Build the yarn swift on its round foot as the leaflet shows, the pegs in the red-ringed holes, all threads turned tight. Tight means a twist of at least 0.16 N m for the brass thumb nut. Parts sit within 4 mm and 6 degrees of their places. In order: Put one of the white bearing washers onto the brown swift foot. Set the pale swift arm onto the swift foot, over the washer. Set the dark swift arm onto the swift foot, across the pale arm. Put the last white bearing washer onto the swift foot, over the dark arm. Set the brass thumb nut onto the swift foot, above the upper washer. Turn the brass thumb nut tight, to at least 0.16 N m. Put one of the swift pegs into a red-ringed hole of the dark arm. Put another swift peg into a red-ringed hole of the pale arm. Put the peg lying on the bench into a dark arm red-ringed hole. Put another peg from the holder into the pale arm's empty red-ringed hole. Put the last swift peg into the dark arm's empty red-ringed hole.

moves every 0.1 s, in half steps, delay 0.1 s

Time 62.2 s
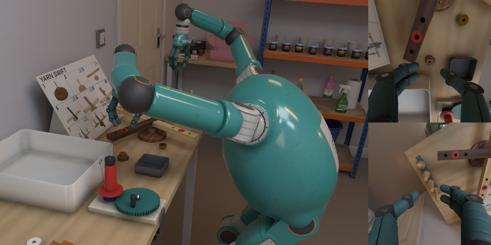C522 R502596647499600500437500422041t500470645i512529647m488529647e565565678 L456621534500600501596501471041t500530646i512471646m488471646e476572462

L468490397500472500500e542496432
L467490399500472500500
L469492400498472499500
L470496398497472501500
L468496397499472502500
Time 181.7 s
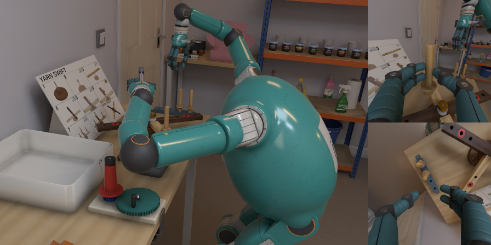C522 R501596647499600500438500422041t500470645i512529647m488529647e563567678 L468598578492506599600502508011t500513646i512485646m488486646e479604445

R500500500e502502501 L523494507500514500500e501446503
Re500502500 L514494507500508500500e503442504
Re498500499 L507494504e505448504
L502494501500502500500e504476502
L497490501e502498501
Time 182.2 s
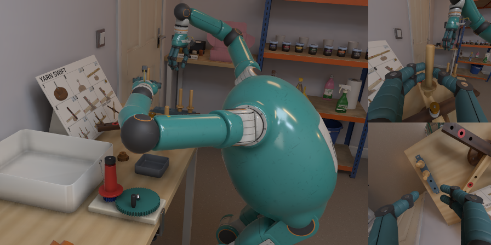C522 R501596647500600500438500422041t500470645i512529647m488529647e563567678 L473596579500506600600502500011t500513646i512485646m488486646e479591446

Re500502500 L491486500503498499500e501488503
L480482499503494499500e508468502
L470482497502488501500e509452500
L461486492502482501500e513452502
L457490488502478501500e514460498
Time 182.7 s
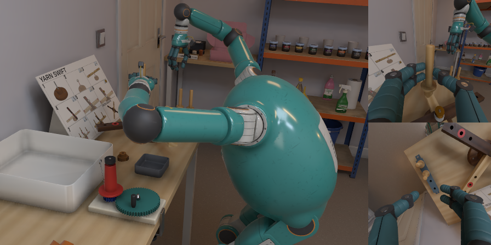C522 R501597647500600500438500422041t500470645i512529647m488529647e563567678 L468592579496504600600502504011t500513646i512485646m488486646e480584446

L448492483502472501500e515462496
L443496481500472500500e513468495
L448502479500476500500e511478496
L451502478502476501500e509484495
L453506477502476501500e507492495
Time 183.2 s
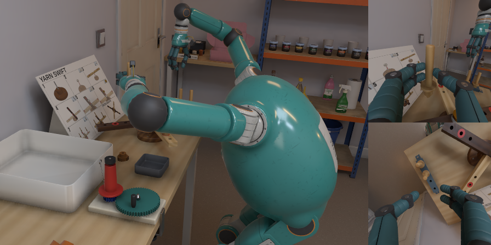C522 R501596647499600500438500422041t500470645i512529647m488529647e563567678 L454591574474503596596502526011t500513646i512485646m488486646e484576446

L460506478500480500500
L465508481500482500500
L474506485500486500500
L487504491500492500500
hold
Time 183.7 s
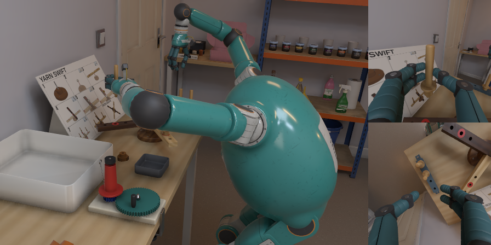C522 R501596647499600500438500422041t500470645i512529647m488529647e563567678 L444593569458502591591502542011t500513646i512485646m488486646e485574445

hold
L500510500
L501522498
L499536497
L500544496499500497500
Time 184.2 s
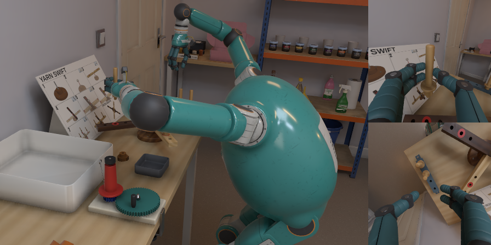C522 R501596647499600500438500422041t500470645i512529647m488529647e563567678 L444596568458502591591502542011t500513646i512485646m488486646e485576445

L500550496
L502550496
L501546498
L499536497498500499500t500488495m500510496
L499526497
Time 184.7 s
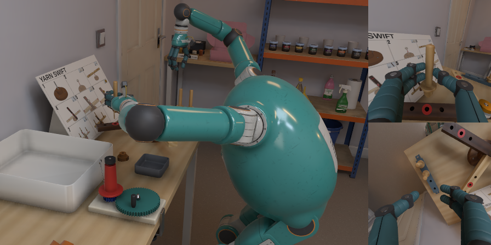C522 R501596647499600500438500422041t500470645i512529647m488529647e563567678 L444607568458503591591501542011t500513646i512485646m488486646e482583445

L501518498
hold
L500502500
hold
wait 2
Le500486504
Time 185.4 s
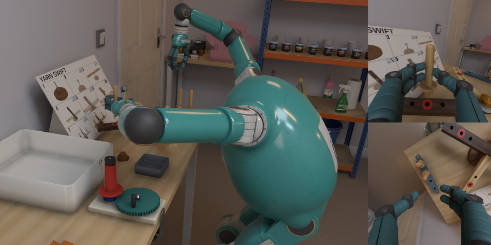C522 R501596647499600500438500422041t500470645i512529647m488529647e563567678 L444611567458504590591501542011t500513646i512485646m488486646e482585445

Le500474509
L500500500e500466513
Le500468513
Le500466518
Le501466516
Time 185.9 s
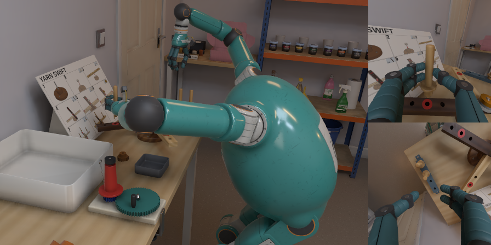C522 R501596647499600500438500422041t500470645i512529647m488529647e563567678 L444612567458504591591501542011t500513646i512485646m488486646e482578447

Le501466521
hold
hold
hold
hold
L500504500
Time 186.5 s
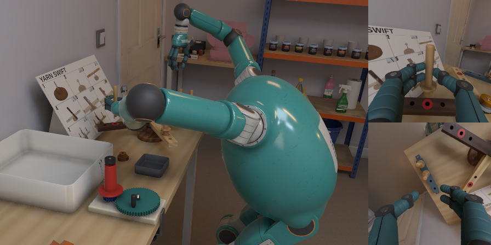C522 R501596647499600500438500422041t500470645i512529647m488529647e563567678 L444612567458504591591501542011t500513646i512485646m488486646e482572451

L500508500
L500510500
L500508500
L500508500
L500510500502500501500
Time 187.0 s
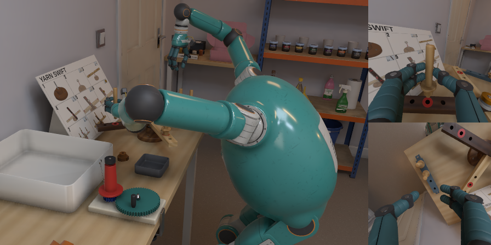C522 R501596647499600500438500422041t500470645i512529647m488529647e563567678 L444614567458504590591501542011t500513646i512485646m488486646e481573451

L500510500
L500510500
L500510500
L500510500
L500510500
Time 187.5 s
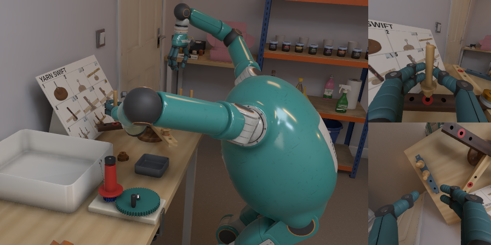C522 R501596647499600500438500422041t500470645i512529647m488529647e563567678 L444616567458503590591501542011t500513646i512485646m488486646e480575452

L500508500
L500508500
L500510500e496500509
L500510500
L500510500
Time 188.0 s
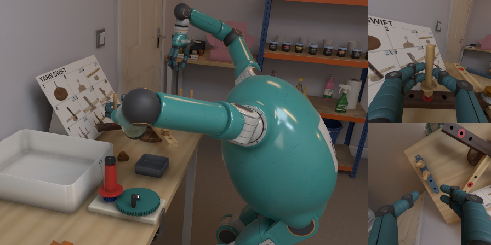C522 R501596647499600500438500422041t500470645i512529647m488529647e563567678 L444619567458503590591501542011t500513646i512485646m488486646e479576452

L500510500
L500510500
L500510500
L498510499
hold
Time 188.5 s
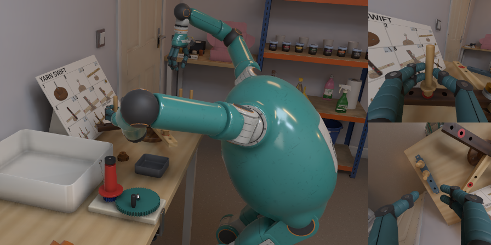C522 R501596647499600500438500422041t500470645i512529647m488529647e563567678 L444621567458503591591501542011t500513646i512485646m488486646e478577453

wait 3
L501500498
L502500496
L503500495
L504500493
L504500491
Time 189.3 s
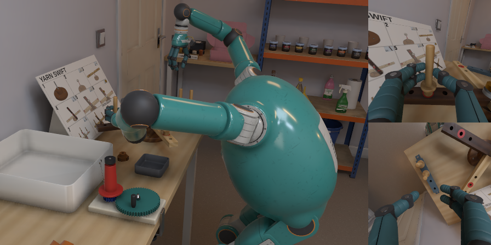C522 R501596647499600500438500422041t500470645i512529647m488529647e563567678 L444622566458503590591501542011t500513646i512485646m488486646e478577453

L507500490
L507500490
L504500491
L504500493
L504500493
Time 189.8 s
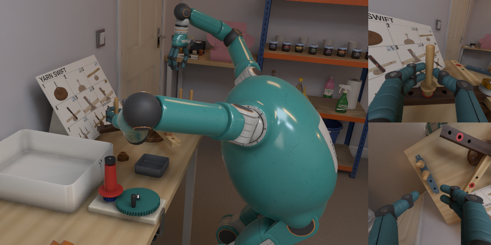C522 R501596647499600500438500422041t500470645i512529647m488529647e563567678 L445622564458503590591501542011t500513646i512485646m488486646e480578450

L505500494
hold
L501500498
hold
hold
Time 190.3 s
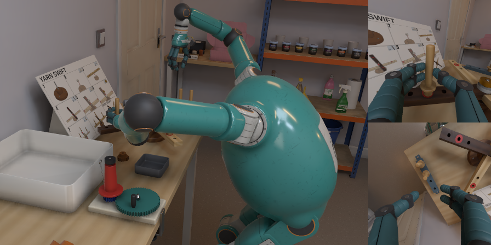C522 R501596647499600500438500422041t500470645i512529647m488529647e563567678 L446622563458503590591501542011t500513646i512485646m488485646e481578449

hold
L501500498
hold
L501500498
hold
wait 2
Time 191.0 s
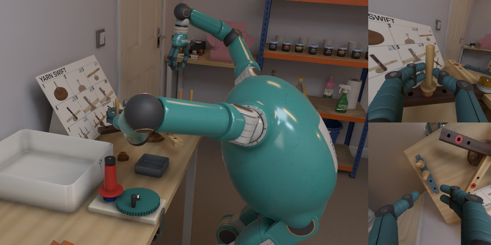C522 R501596647499600500438500422041t500470645i512529647m488529647e563567678 L446622562458503590591501542011t500513646i512485646m488485646e481578448

Lt500494497i500505498m500505498
Lt500499500i500501500m500501500
Lt500502500i500498500m500499500
Lt500503500i500497500m500497500
Lt500503500i500496500m500496500
Lt500509500i500492500m500492500
Lt500513500i500489500m500489500
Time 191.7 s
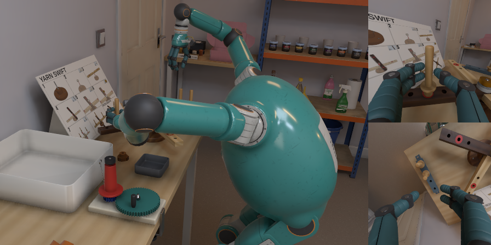C522 R501596647499600500438500422041t500470645i512529647m488529647e563567678 L446622562458503590591501542017t500517646i512482646m488483646e481578448

Li500492500m500492500
Lm500495500
hold
hold
hold
L507494486
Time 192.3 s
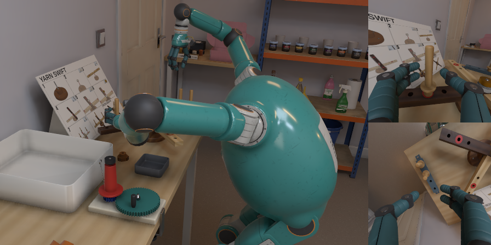C522 R501596647499600500438500422041t500470645i512529647m488529647e563567678 L446622562458503590591501542040t500530646i512472646m488472647e481578448

L514486471
L517480466
L515474469
L511460477
L508444484
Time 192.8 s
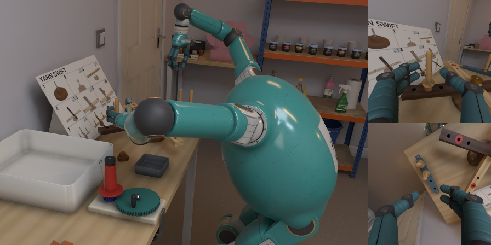C522 R501596647499600500438500422041t500470645i512529647m488529647e563567678 L450617555457503590591501543040t500530646i512472646m488472647e488577440

L504432491
L501424494
L502422496
L502426496
L501442498
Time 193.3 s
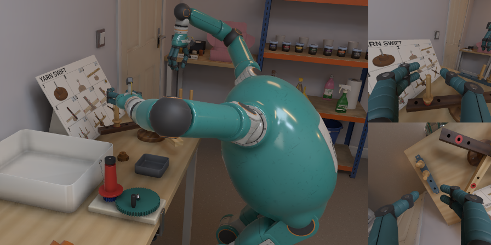C522 R501596647500600500438500422041t500470645i512529647m488529647e563567678 L451600553458503591591501542040t500530646i512472646m488472647e497574433

L501460498
L501480498
hold
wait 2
L499500502
L501500503500502500500
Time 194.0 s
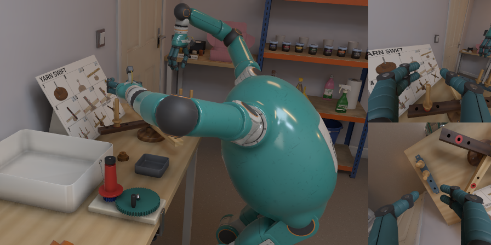C522 R501596647499600500438500422041t500470645i512529647m488529647e563567678 L451591553458503591591501542040t500530646i512472646m488472647e501572431

L505502504496504500500
L509504504494508499500
L513504506489512499500
L514506507487514500500
L518508509483516498500
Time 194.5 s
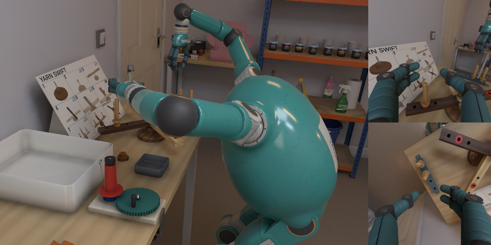C522 R501596647499600500438500422041t500470645i512529647m488529647e563567678 L453591554464509593593503536040t500530646i512472646m488472647e501572431

L520512505481516497500
L521512502477518497500
L523516498472520498500
L522518491470520498500
L521520484468520498500
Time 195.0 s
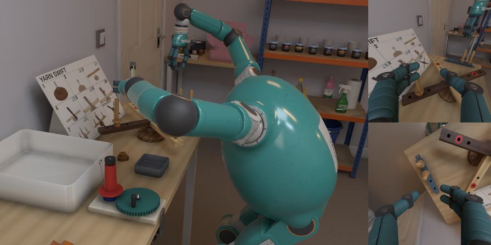C522 R501596647499600500438500422041t500470645i512529647m488529647e563567678 L460596555481529594598507518040t500530646i512472646m488472647e500572431

L519518474465518498500
L519520467462516497500
L515518456459512498500
L510516447457510497500e499498502
L508514439455508496500
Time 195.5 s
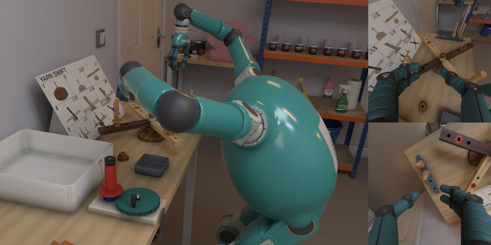C522 R501596647499600500438500422041t500470645i512529647m488529647e563567678 L465601545494560580600509501040t500530646i512472646m488472647e501570432

L504512433455506496500
L504504428454504498500
L502498423455500496500
L502492419457498497500
L502488419459496498500e496500503
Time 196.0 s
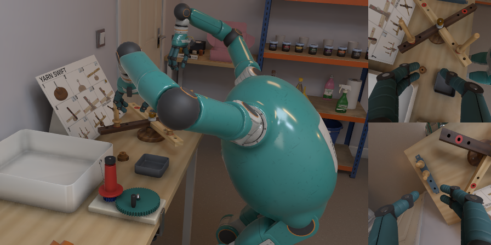C522 R501596647499600500438500422041t500470645i512529647m488529647e563567678 L466603526499587550600504495040t500530646i512472646m488472647e501568432

L503484421462494497500
L502482423464494496500
L504478428466494497500
L505478436468492498500
L506478443472492498500
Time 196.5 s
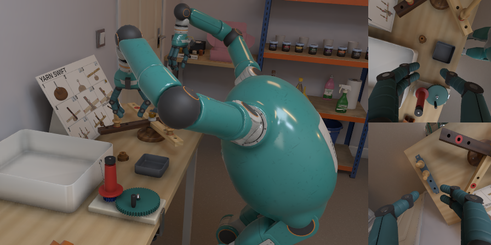C522 R501596647499600500438500422041t500470645i512529647m488529647e563567678 L466599506499598522600501499040t500530646i512472646m488472647e502568432

L506480452479494498500
L506484461483494498500
L504486469485494499500
L502490479489496499500
L501494489
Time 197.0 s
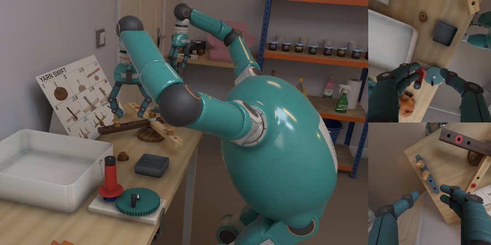C522 R501596647499600500438500422041t500470645i512529647m488529647e563567678 L467594492499600501600500505040t500530646i512472646m488472647e502567433

L502498496498500499500
hold
hold
R502504501t500499500i500501500m500501500
R509518500500492500500
R521538499500484500500
